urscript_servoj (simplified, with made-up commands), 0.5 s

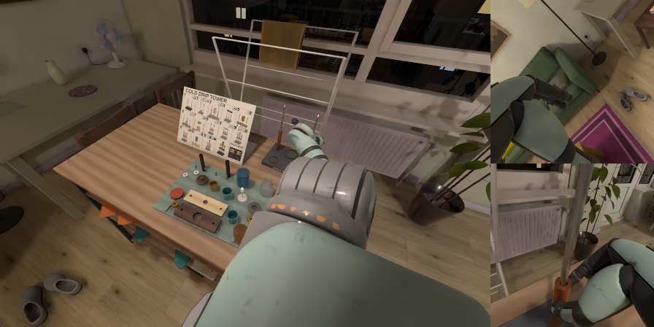R joints -18 35 48 81 18 -89 143, 78 -801 123, 27 -49 -83, -87 -50 1, 11, tips 12 22 104, 13 54 106, 5 38 53. L joints 81 86 -47 106 118 -103 73, 461 318 527, 0 0 -100, -100 0 0, 81, tips 13 10 103, 18 -89 104, 3 -90 105. Torso joints 424. Base. Head -63 46. Camera 30 -73 698, 31 -62 -72, -89 -46 0
right: servoj([-0.3203, 0.6114, 0.8345, 1.4094, 0.3097, -1.5470, 2.5008])
right: rq_move(220)
right: set_thumb([0.012, 0.022, 0.104])
right: set_index([0.013, 0.054, 0.106])
right: set_middle([0.005, 0.038, 0.053])
left: servoj([1.4192, 1.5021, -0.8154, 1.8495, 2.0675, -1.7987, 1.2780])
left: rq_move(0)
left: set_thumb([0.013, 0.010, 0.103])
left: set_index([0.018, -0.089, 0.104])
left: set_middle([0.003, -0.090, 0.105])
set_torso([0.424])
set_base([0.000, 0.000, 0.0000])
set_head([-1.0976, 0.7997])

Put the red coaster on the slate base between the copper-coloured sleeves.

right: servoj([-0.3379, 0.5541, 0.9061, 1.6471, 0.4135, -1.7665, 2.4631])
right: rq_move(200)
right: set_thumb([0.012, 0.018, 0.104])
right: set_index([0.012, 0.061, 0.105])
right: set_middle([0.005, 0.037, 0.062])
left: servoj([1.4175, 1.5034, -0.8148, 1.8499, 2.0670, -1.7969, 1.2766])
set_base([0.000, 0.000, 0.0003])
set_head([-1.0959, 0.7994])
